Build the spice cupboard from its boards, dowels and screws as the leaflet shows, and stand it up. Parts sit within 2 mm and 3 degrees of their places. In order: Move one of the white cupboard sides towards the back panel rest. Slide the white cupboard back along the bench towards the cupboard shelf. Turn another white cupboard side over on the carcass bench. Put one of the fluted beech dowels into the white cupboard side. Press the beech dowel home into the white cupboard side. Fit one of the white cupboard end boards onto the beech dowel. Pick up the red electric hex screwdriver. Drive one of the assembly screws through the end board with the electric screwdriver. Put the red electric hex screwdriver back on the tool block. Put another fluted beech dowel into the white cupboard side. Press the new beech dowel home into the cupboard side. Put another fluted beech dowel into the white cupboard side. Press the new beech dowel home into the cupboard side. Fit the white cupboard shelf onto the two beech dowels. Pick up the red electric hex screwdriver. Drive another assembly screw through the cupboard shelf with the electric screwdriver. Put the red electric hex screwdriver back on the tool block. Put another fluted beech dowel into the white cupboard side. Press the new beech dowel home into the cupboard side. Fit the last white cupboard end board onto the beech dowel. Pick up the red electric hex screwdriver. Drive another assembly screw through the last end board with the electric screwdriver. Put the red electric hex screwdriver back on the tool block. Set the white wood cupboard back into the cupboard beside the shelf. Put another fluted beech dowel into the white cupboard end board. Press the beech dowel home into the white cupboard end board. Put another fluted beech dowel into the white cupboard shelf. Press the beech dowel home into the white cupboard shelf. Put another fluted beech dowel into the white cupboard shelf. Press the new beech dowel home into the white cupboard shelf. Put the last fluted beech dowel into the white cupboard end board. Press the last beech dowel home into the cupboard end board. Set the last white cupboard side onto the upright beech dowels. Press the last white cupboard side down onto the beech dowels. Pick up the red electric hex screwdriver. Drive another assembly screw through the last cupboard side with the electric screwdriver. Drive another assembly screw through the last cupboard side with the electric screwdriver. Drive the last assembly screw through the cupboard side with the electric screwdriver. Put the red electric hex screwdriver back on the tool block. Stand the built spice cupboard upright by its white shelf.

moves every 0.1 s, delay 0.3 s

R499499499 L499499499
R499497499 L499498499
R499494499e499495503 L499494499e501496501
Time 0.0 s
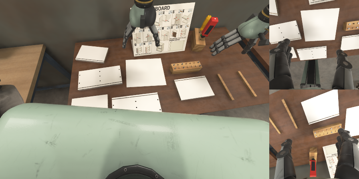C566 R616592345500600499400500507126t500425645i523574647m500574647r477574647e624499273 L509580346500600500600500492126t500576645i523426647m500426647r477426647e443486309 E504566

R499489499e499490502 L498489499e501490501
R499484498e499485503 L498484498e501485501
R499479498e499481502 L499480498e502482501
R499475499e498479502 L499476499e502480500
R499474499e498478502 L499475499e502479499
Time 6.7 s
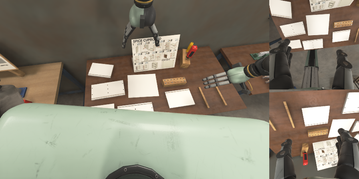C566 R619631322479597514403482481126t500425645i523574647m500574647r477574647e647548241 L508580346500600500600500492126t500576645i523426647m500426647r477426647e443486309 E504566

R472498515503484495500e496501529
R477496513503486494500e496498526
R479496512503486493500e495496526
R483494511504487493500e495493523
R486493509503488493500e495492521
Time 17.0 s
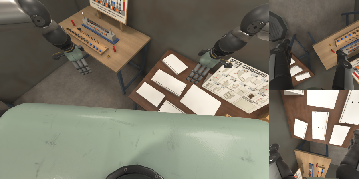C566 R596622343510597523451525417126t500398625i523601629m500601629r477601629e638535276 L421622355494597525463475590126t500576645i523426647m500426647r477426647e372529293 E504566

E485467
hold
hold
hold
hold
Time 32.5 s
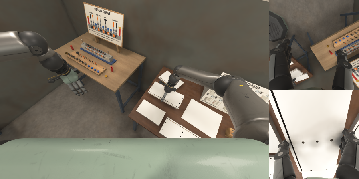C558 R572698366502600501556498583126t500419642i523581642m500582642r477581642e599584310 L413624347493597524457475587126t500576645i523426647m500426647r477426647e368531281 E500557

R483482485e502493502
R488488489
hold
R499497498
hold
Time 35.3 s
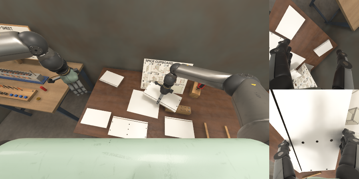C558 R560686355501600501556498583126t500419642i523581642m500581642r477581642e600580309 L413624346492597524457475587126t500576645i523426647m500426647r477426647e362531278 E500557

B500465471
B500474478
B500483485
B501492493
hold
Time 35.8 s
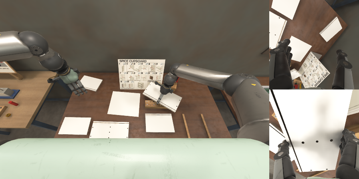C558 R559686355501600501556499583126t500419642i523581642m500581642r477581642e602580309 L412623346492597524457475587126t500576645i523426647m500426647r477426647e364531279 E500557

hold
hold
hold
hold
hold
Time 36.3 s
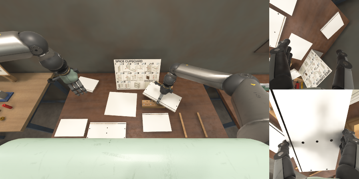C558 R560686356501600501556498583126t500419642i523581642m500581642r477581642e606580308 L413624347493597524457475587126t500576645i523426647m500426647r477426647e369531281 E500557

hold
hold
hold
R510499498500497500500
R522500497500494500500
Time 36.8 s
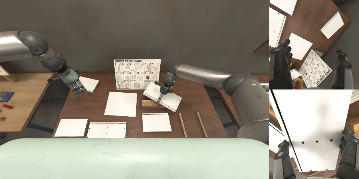C558 R560686356501600501556498583126t500419642i523581642m500581642r477581642e605580308 L413624347493597524457475587126t500576645i523426647m500426647r477426647e368531281 E500557

R535502496500490500500
R545503496501487500500
R554504495501485500500
R557504495500483500500e521490486
R558504496500483500500e518490487
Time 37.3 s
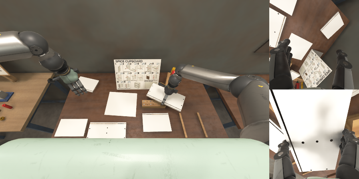C558 R571687355501600501546498589126t500419642i523581642m500581642r477581642e610579305 L413624347493597524457475587126t500576645i523426647m500426647r477426647e368531281 E500557

R558504496501483500500e516492488
R558505494501483500500
R555506495501484500500
R543516496500488500500
R527527497500492499500
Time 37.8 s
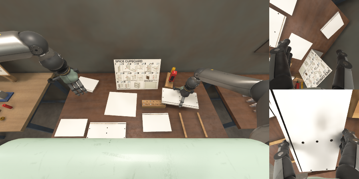C558 R605691353500600502512498599126t500419642i523581642m500581642r477581642e624574295 L413624347493597524457475587126t500576645i523426647m500426647r477426647e368531281 E500557

R511528498
R502523499
R499516499501500500500
R499511498
R500509498
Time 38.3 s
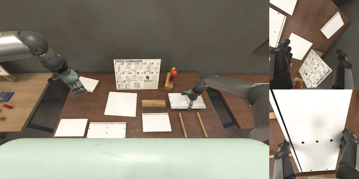C558 R618703352500600502499498600126t500419642i523581642m500581642r477581642e621579295 L413624347493597524457475587126t500576645i523426647m500426647r477426647e368531281 E500557

R499509499
R499505499t500548509i500472508r500472508
hold
hold
hold
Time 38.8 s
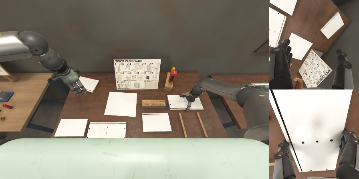C558 R618711352500600502499498600126t500418642i523581642m500581642r477581642e617585297 L413624347493597524457475587126t500576645i523426647m500426647r477426647e368531281 E500557

R500500499t500536510i500480507m500481507r500480507
Rt500512505i500493503m500494503r500493503
Rt500500499i500501500m500501500r500501500
hold
Rt500499500i500501499m500500499r500501499
Rm500500499
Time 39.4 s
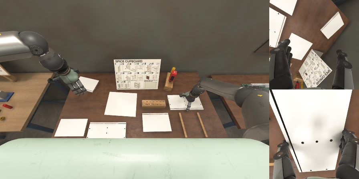C558 R618711352500600502499498600126t500417641i523581642m500581642r477581642e616585297 L413624347493597524457475587126t500576645i523426647m500426647r477426647e368531281 E500557

Rt500498499i500502498m500503498r500502498
Rt500494495i500507494m500507494r500507494
Rt500490492i500510493m500509493r500510493
Rt500493494i500508495m500506495r500508495
Rt500497498i500504498m500503499r500503498
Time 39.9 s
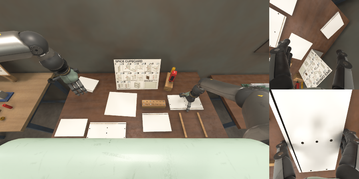C558 R618711352500600502499498600126t500414639i523583641m500583641r477583641e616585297 L413624347493597524457475587126t500576645i523426647m500426647r477426647e368531281 E500557

Ri500500501m500499501
Ri500498501m500499501r500498501
Ri500498501
Rr500499501
hold
hold
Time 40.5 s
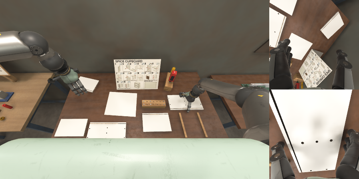C558 R618711352500600503499497600126t500408634i523590636m500590636r477591635e616585297 L413624347493597524457475587126t500576645i523426647m500426647r477426647e368531281 E500557

Lt500502499i500498499m500498499r500498499
Lt500509495i500491496m500491496r500491496
Lt500518488i500481489m500481489r500481489
Lt500524483i500478487m500478487r500478487
Lt500521483i500480486m500480486r500480486
Li500487490m500487490r500487490
Lt500507493
hold
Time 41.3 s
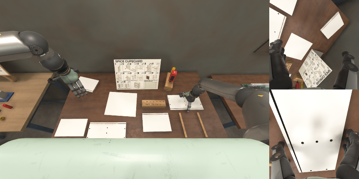C558 R618711352500600503499497600126t500408634i523590636m500590636r477590636e616585297 L413624347493597524457475587126t500593634i523407636m500407636r477407636e368531281 E500557

hold
R500488498 L508506499500497499500t500496503i500504502m500504502r500504502
R499476498500499500500e512483499 L518514500499493499500t500492507i500508505m500508505r500508505
R498466499500494500500e516475497 L528523501498489498500t500489510i500511507m500511507r500511507
R495460499501488499500e518472495 L537531502498486497500t500498502i500501501m500501501r500501501
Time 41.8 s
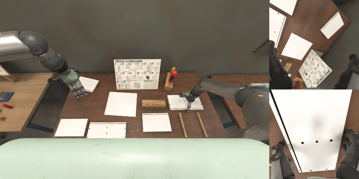C558 R618710352500600502499498600126t500408634i523590636m500590636r477590636e616585297 L414624347493597524456475586126t500602625i523398629m500398629r477398629e368531281 E500557

R492461498501479498500 L543536502498483497500t500486509i500508505m500508505r500508505
R489465498502471498500 L546538502498482497500t500498501i500502500m500502500r500502500
R487467497502468498500 L546539502498482497500t500497503i500503501m500503501r500503501
R486467496502468497500 L546539502498482497500t500501500i500503502m500503502r500503502
R486467496502468496500 L547540501498482497500t500487507i500510506m500510506r500510506e549526534
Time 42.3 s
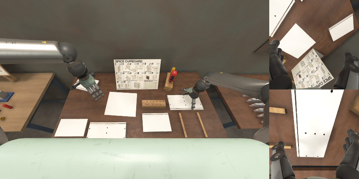C558 R615692352501600505474496596126t500408634i523590636m500590636r477590636e626572293 L432640348492598518435481573126t500591634i523408635m500408635r477408635e380533299 E500557

R487468497501468496500 L546539502498482498500t500499500i500500501m500500501r500500501e548530528
R486467498501468496500 L546539502498481498500i500499500m500499500r500499500e549534523
R486468498501468496500e504482497 L546539502499481498500t500505497
R486468497501468495500e503482498 L546540502499482499500i500499499m500499499r500499499
R486467497501469494500e501484500 L544538502498483499500
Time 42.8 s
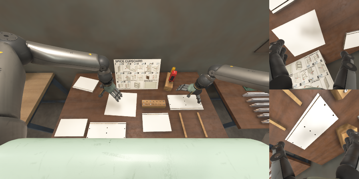C558 R608674351503599510423496563126t500408634i523590636m500590636r477590636e632561288 L458662350491599510413487547126t500586638i523413639m500413639r477413639e405548319 E500557

R485467497501468494500e502486498 L541535501498484499500t500501500
R486467497501468494500e501486499 L535529501499486499500
R486468496501469494500e501487499 L524521500500490499500
R485467497501468494500e500488500 L515513500500493500500
R485467497500468493500e499487501 L506505500
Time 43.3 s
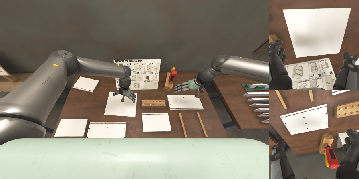C558 R601657350505599515400504507126t500408634i523590636m500590636r477590636e634552285 L482684351490599502402490516126t500590635i523411637m500411637r477411637e432567325 E500557

R486468497500469493500e498486502 L501501499
R485468497500469492500
R485468497501469492500
R486469497500469492500
R488471497500472493500
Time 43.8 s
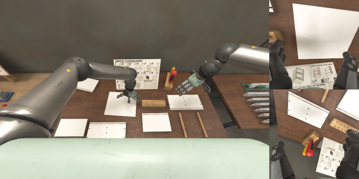C558 R594639349506598519415515449126t500408634i523590636m500590636r477590636e635544283 L488689351490599501401490507126t500591635i523411637m500411637r477411637e442574324 E500557

R490477498500478494500
R493484498500485495500
R495491499500492498500
hold
hold
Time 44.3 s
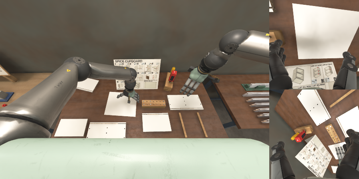C558 R588625348508597524453525415126t500408634i523590636m500590636r477590636e635538283 L488689351490599501401490508126t500591635i523411637m500411637r477411637e442574324 E500557

hold
L499510500
L499522502
L499532502500499499500
L499536503
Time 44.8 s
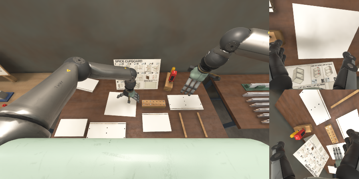C558 R588624348508597524457525413126t500408634i523590636m500590636r477590636e634538284 L489689352490599501401490508126t500591635i523411637m500411637r477411637e442574324 E500557

L498531502
L499522500
L500514499501500500500
L499509499
hold
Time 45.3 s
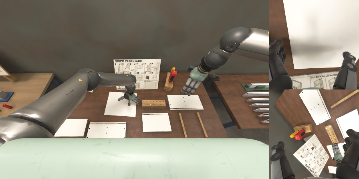C558 R588624348508597524457525413126t500408634i523590636m500590636r477590636e634538283 L488706353491600500401491507126t500591635i523411637m500411637r477411637e449585319 E500557

hold
hold
hold
L495500499
L491500498
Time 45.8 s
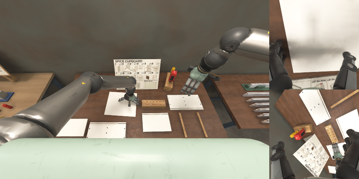C558 R588624348508597524457525413126t500408634i523590636m500590636r477590636e635538284 L489710354491600501401491507126t500591635i523411637m500411637r477411637e452588318 E500557

L486500498
L482500498
L478500499
L476500498i500502501m500502501r500502501
L476499498
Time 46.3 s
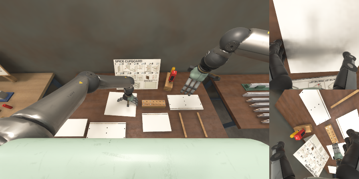C558 R587624348507597524457525413126t500408634i523590636m500590636r477590636e634538284 L485710353491600501401491507126t500591635i523410636m500410636r477410636e448588318 E500557

L476500498
L476500498i500502502
L476500498m500502502r500502502
L476500499i500503502
L475500499
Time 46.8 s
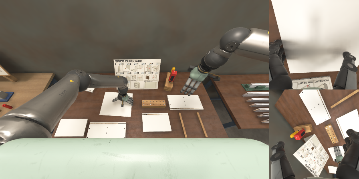C558 R588624348508597524457525413126t500408634i523590636m500590636r477590636e634538284 L474710353491600501401491507126t500591635i523410636m500410636r477410636e438586319 E500557

L475500498m500503502
L476500498r500503501
L478501498m500503501
L481501498
L488500498
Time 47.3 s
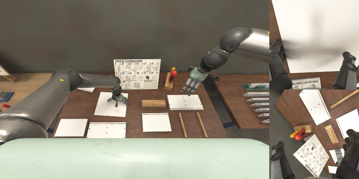C558 R588624348508597524457525413126t500408634i523590636m500590636r477590636e635538284 L462710353492600501401491506126t500591635i523411637m500410637r477410637e428585319 E500557

hold
hold
L499489499
L496479500
L482477511503499502500i500501500m500499500r500499500
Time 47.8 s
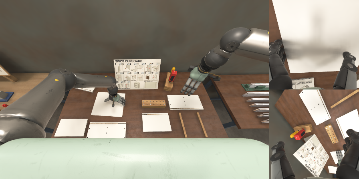C558 R588624348508597524457525413126t500408634i523590636m500590636r477590636e635538284 L457710353492600501401491507126t500591635i523411637m500412637r477412637e423584318 E500557

L466483520507498502500i500499499
L454489528509498502500i500498499
L448494532510497503500
L447496535511497503500
L448496534511498503500
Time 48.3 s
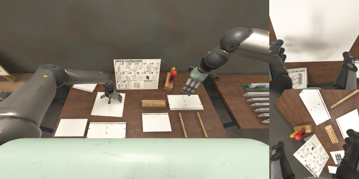C558 R588624348507597524457525413126t500408634i523590636m500590636r477590636e635538284 L446701359489599508401488504126t500591635i523413638m500411637r477411637e416578318 E500557

L447496534511498502500
L448496534512497502500
L450497532512497502500
L455499529510498502500
L468507519507499501500
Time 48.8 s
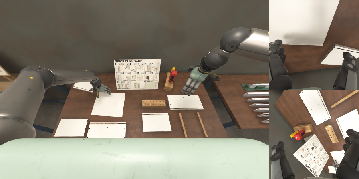C558 R588624348508597524457525413126t500408634i523590636m500590636r477590636e635538283 L418699379483595526401484496126t500591635i523411637m500411637r477411637e405576314 E500557

L485515509504499500500
L495516502
L501511500
L501506499
hold
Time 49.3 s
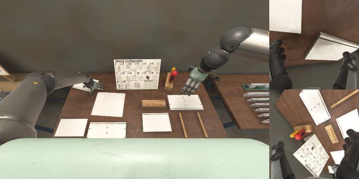C558 R588624348508597524457525413126t500408634i523590636m500590636r477590636e635538283 L401704391480591537402483490126t500591635i523411637m500411637r477411637e405584311 E500557

hold
L500500498
hold
L500501497
L500503496i500501501
L500504496i500502501
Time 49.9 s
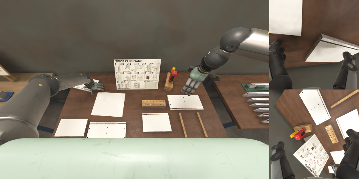C558 R588624348508597524457525413126t500408634i523590636m500590636r477590636e635538284 L401705391481591538402483490126t500591635i523410637m500411637r477411637e406585311 E500557

L501504495500501501500
L501504495
hold
Li500503502
Li500504502
hold
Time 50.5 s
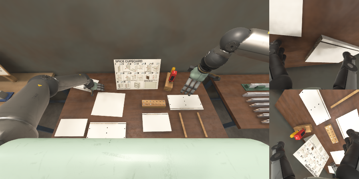C557 R588624348508597524457525413126t500408634i523590636m500590636r477590636e635538284 L401706391482591538402484490126t500591635i523410636m500411637r477411637e406586311 E500557

L500503492
L500502488
L500502486i500504503
L499502487i500505503
L499502487
L499502487
